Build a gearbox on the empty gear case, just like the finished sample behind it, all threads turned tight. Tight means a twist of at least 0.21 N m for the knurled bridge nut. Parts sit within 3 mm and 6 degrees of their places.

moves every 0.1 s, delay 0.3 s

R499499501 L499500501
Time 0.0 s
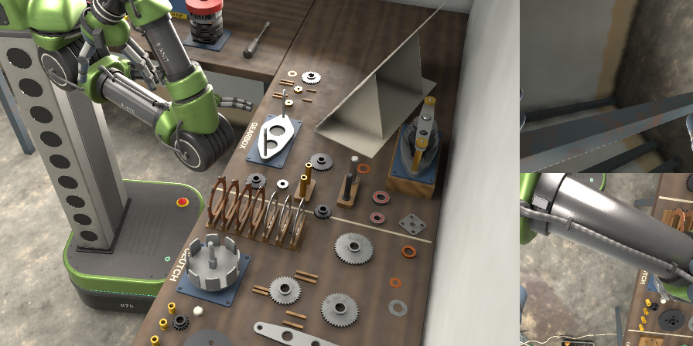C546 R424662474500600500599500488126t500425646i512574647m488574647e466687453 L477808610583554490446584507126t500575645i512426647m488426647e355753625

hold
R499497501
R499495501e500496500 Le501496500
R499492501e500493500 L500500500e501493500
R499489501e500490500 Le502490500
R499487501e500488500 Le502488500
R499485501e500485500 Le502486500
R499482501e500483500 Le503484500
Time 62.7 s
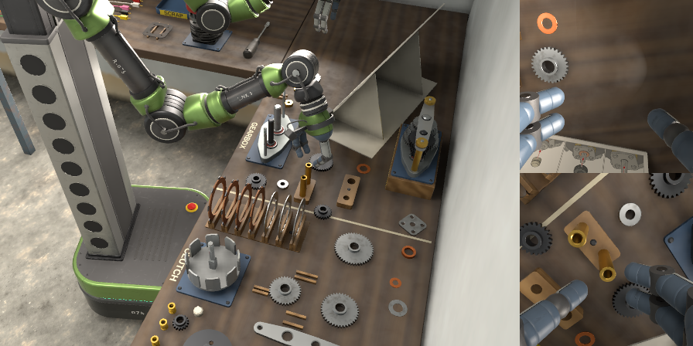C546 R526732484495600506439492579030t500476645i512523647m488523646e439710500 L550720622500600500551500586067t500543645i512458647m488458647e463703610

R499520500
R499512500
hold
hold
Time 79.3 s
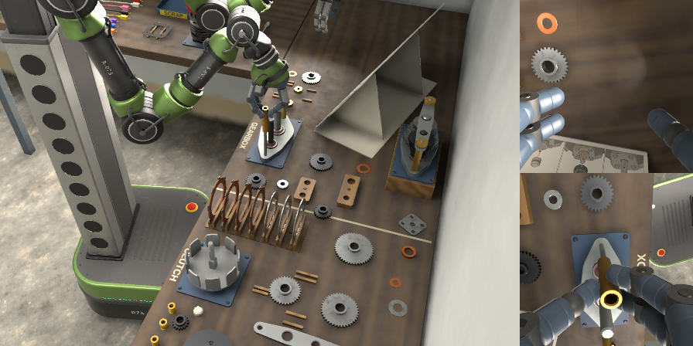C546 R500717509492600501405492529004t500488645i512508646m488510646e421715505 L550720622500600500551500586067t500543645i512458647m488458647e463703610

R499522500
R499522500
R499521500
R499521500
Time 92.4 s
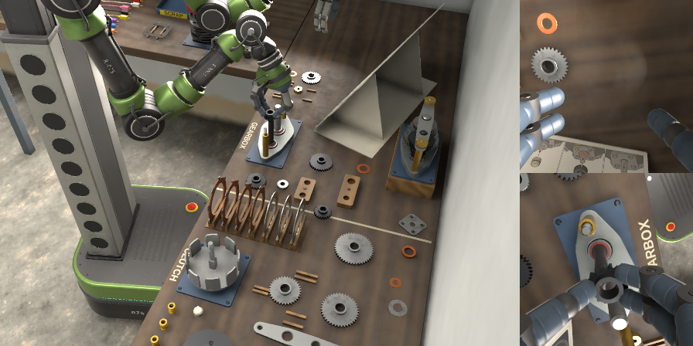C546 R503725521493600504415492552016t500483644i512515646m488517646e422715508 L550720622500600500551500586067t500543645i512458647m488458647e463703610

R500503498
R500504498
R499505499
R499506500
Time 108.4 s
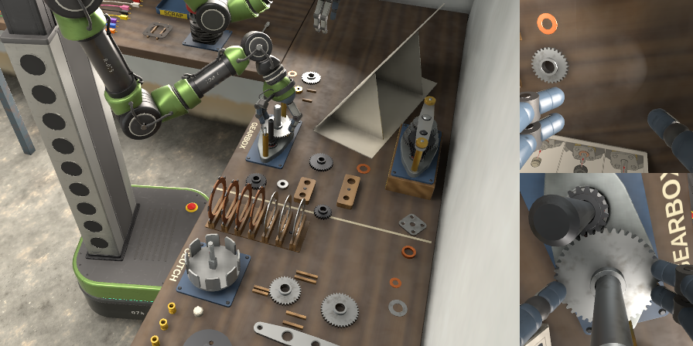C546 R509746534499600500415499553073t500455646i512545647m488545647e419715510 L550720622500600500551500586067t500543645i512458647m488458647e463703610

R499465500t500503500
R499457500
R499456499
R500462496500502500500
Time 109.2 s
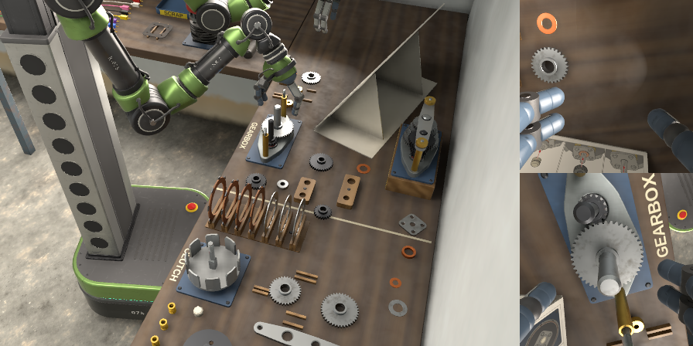C546 R509728534499600501416499553082t500450646i512549647m488549647e426714513 L550720622500600500551500586067t500543645i512458647m488458647e463703610

R512493462500521498500
R513495459501523498500
R513496457501524498500
R514498456500524498500
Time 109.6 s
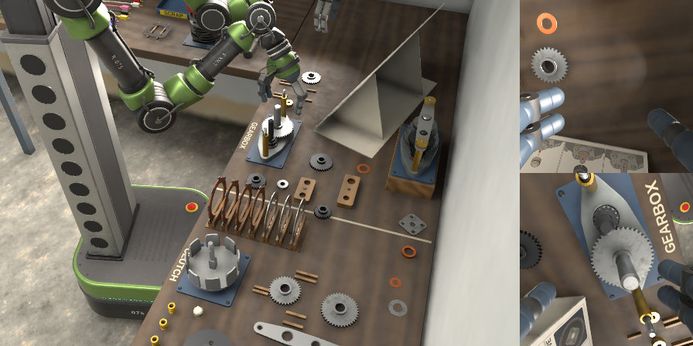C546 R512723525500600501425499566082t500450646i512549647m488549647e430713512 L550720622500600500551500586067t500543645i512458647m488458647e463703610

R514498456500524498500
R514500456500524498500
R514501455500524498500
R514503455500524498500
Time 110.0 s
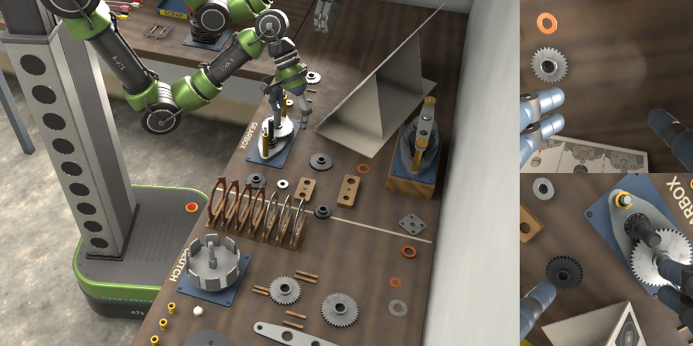C546 R517722511503600502446500584082t500450646i512549647m488549647e434711509 L550720622500600500551500586067t500543645i512458647m488458647e463703610

R515504454500524498500
R515506454500524498500
R515508454500524498500
R515511453501524498500
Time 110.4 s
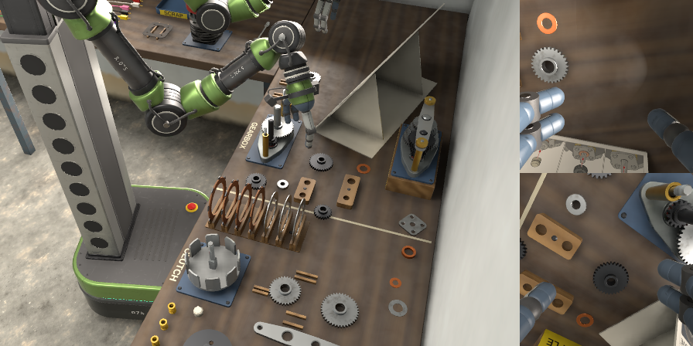C546 R521723498505600501469500595082t500450646i512549647m488549647e438710506 L550720622500600500551500586067t500543645i512458647m488458647e463703610

R515515452501524498500
R515521453501524499500
R514528455501522501500
R512532463501518503500
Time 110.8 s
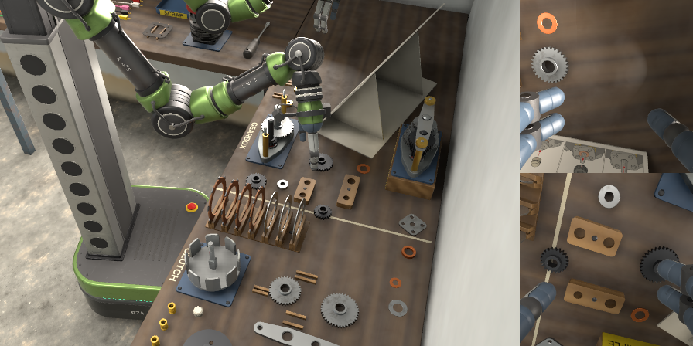C546 R526725482507600500497500600082t500450646i512549647m488549647e444707501 L550720622500600500551500586067t500543645i512458647m488458647e463703610

R509534473501513504500
R505529484501508505500
R502522492501504504500
hold
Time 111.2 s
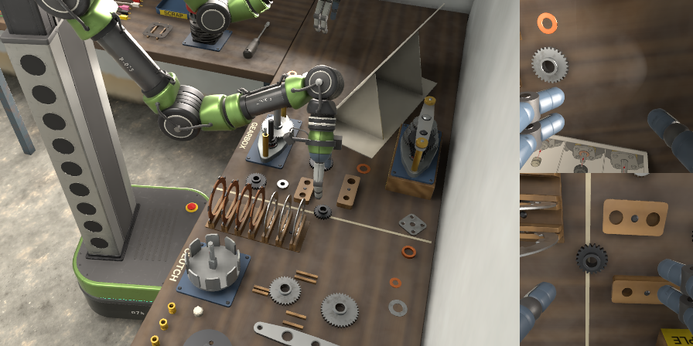C546 R532736465505600500525498597082t500450646i512549647m488549647e451703495 L550720622500600500551500586067t500543645i512458647m488458647e463703610

R499505500500500501500
hold
hold
hold
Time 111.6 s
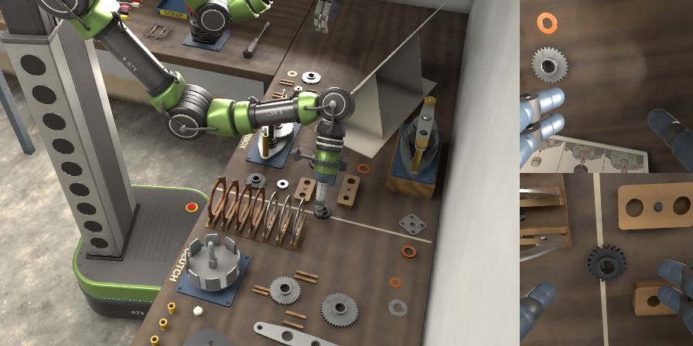C546 R533743462501600502530498595082t500450646i512549647m488549647e453702493 L550720622500600500551500586067t500543645i512458647m488458647e463703610

R499499500
Rt500503500i500497500m500496500
Rt500511500i500489500m500488500
R499500500500499500500t500511500i500489500
Rt500511500i500489500m500489500
Rt500505499i500497499m500496499
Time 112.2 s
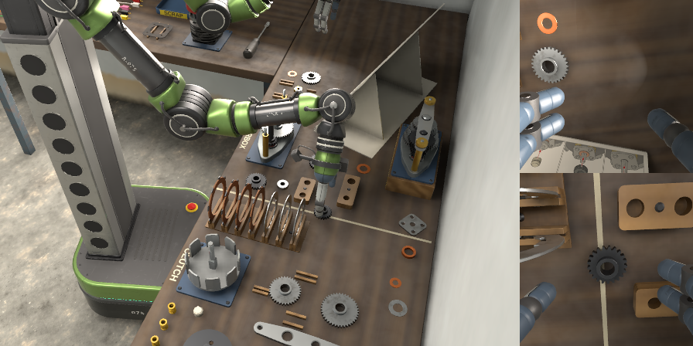C546 R533743462501600501529499596079t500451646i512548647m488547647e453702494 L550720622500600500551500586067t500543645i512458647m488458647e463703610

R499500500t500516497i500487498m500487498
R499501500t500504499i500497499m500497499
R499505500500501500500t500514497i500488498m500489498
R500511501t500494501i500503501m500504501
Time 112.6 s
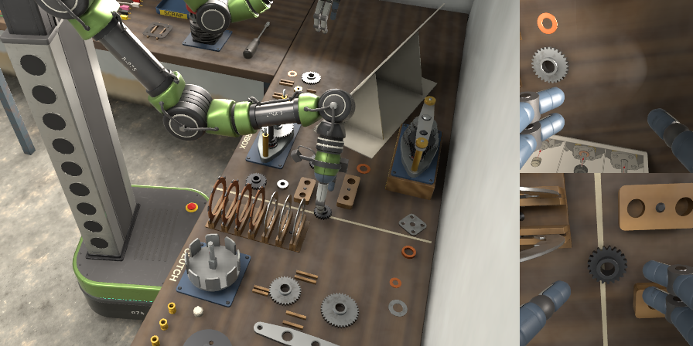C546 R533743462501600501529499596055t500463645i512537647m488536646e453702493 L550720622500600500551500586067t500543645i512458647m488458647e463703610

R500520501
R500527501
R500527501
R499522501500500500500
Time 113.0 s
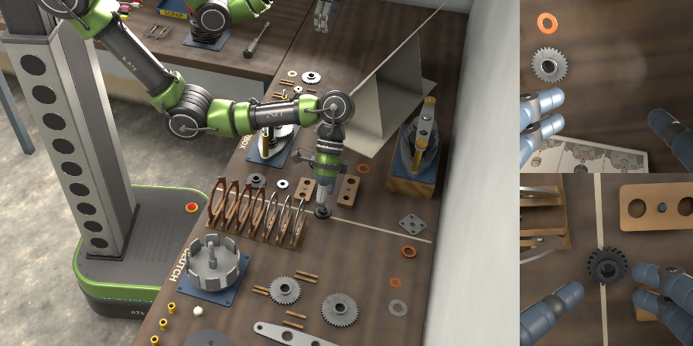C546 R533745462500600501529499596038t500473644i512528645m488528645e453702494 L550720622500600500551500586067t500543645i512458647m488458647e463703610

R499513500
hold
hold
hold
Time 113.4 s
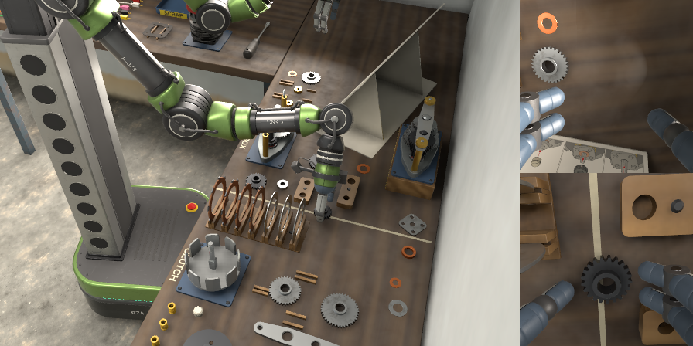C546 R533754463500600501529499596052t500465645i512534647m488534646e453702494 L550720622500600500551500586067t500543645i512458647m488458647e463703610

hold
Rt500505500i500495500m500495500
hold
Ri500495500m500495500
Rt500504500i500495500m500495500
Rt500504500i500495500m500495500
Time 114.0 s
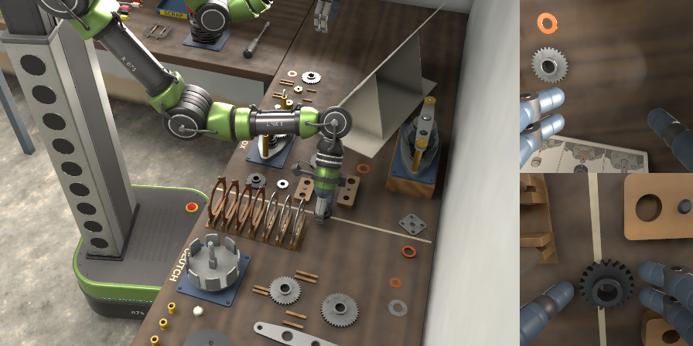C546 R533755463500600501529499596048t500467645i512532647m488532647e453702494 L550720622500600500551500586067t500543645i512458647m488458647e463703610

Rt500504500i500495500m500495500
Rt500504500i500495500m500495500
Rt500504500i500495500m500495500
Rt500501500i500499500m500499500
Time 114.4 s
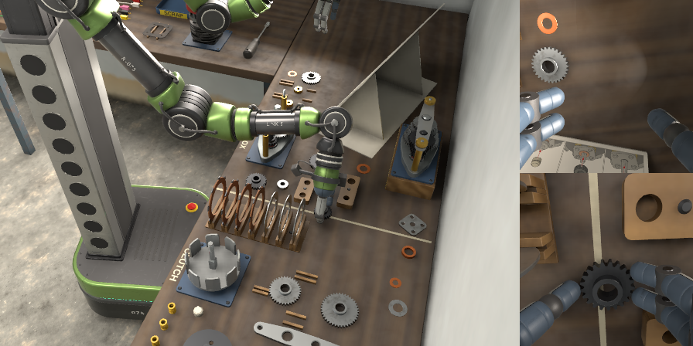C546 R533755463500600501529499596037t500471645i512526647m488526647e453702494 L550720622500600500551500586067t500543645i512458647m488458647e463703610

Rt500510497i500492498m500492498
Rt500521492i500484494m500484494
Rt500527489i500479492m500479492
R499497501
R499494500t500519493i500483494m500484495
R499483501m500483495
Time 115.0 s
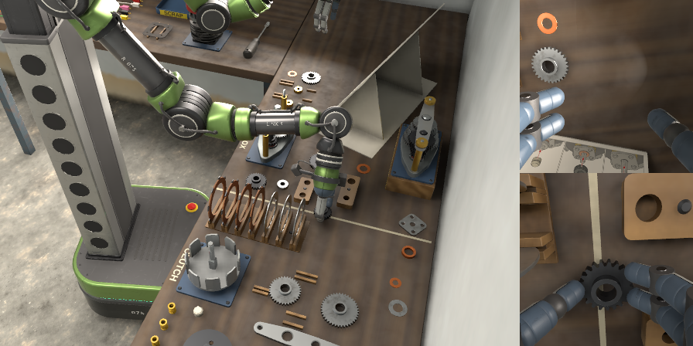C546 R533755463500600501529499596031t500474645i512523647m488523646e453702494 L550720622500600500551500586067t500543645i512458647m488458647e463703610

R498470502500499500500t500520492i500482494m500482494
R495458508500496500500t500521491i500481493m500482493
R489450517500490500500
R484449528500485500500
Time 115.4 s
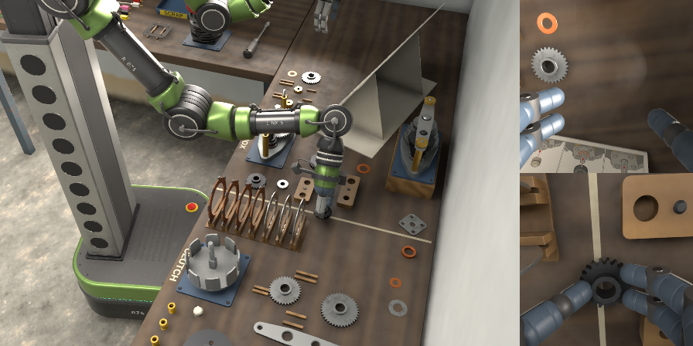C546 R533752463500600501529499596022t500480643i512519646m488520646e453702494 L550720622500600500551500586067t500543645i512458647m488458647e463703610

R479454536501480500500
R477462540501477500500
R476469541501476501500
R477475541500476501500
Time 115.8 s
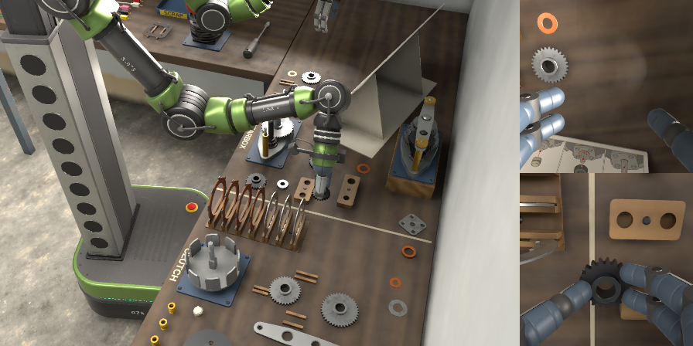C546 R530736469500600501518498598022t500480643i512519646m488520646e449704497 L550720622500600500551500586067t500543645i512458647m488458647e463703610

R477479541500476500500
R477483541501476500500
R477486540501476500500
R478488539501476500500
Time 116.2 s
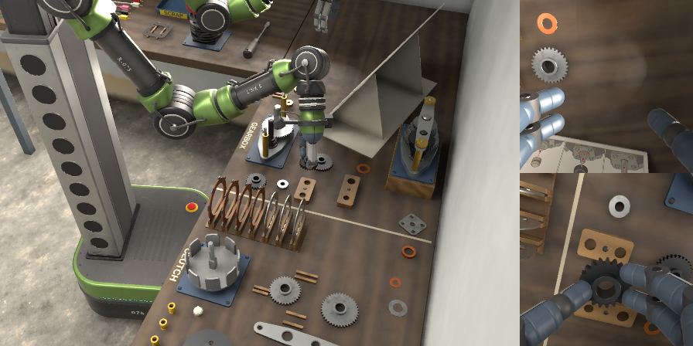C546 R523726483499600502490498599022t500480643i512519646m488520646e442708502 L550720622500600500551500586067t500543645i512458647m488458647e463703610

R478491538501476501500
R478492538501476501500
R478494538501476500500
R479497537501476500500
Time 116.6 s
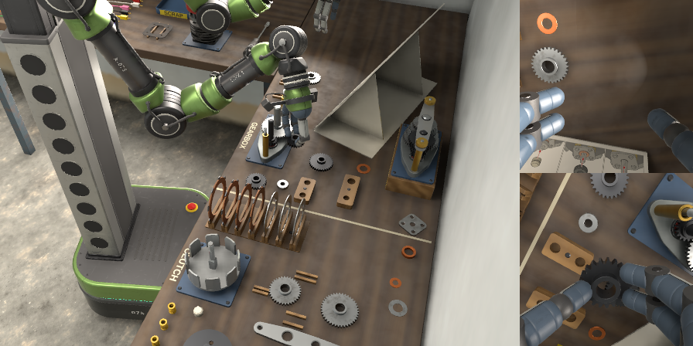C546 R516722495499600502466498594022t500480643i512519646m488520646e437711505 L550720622500600500551500586067t500543645i512458647m488458647e463703610

R479500536501476500500
R481503532500478500500
R483505528500481500500
R487508522501485500500
